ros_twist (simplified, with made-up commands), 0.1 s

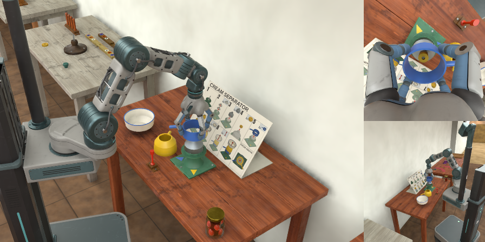R 556 7 184, -1 0 -100, -20 98 0, 91, tips 0 -55 157, 55 0 157, 0 56 158, -55 0 157. Base. Camera 197 -1358 1216, 18 80 -58, 98 -22 0

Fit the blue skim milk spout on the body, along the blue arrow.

twist: {linear: {x: -0.001, y: -0.008, z: -0.042}, angular: {x: 0.00, y: 0.00, z: 0.00}}
gripper: {position: 0.077}
thumb: {thumb_x: 0.000, thumb_y: 0.000, thumb_z: 0.000}
index: {index_x: 0.000, index_y: 0.000, index_z: 0.000}
middle: {middle_x: 0.000, middle_y: 0.000, middle_z: 0.000}
ring: {ring_x: 0.000, ring_y: 0.000, ring_z: 0.000}
cmd_vel: {linear: {x: 0.000, y: 0.000}, angular: {z: 0.00}}
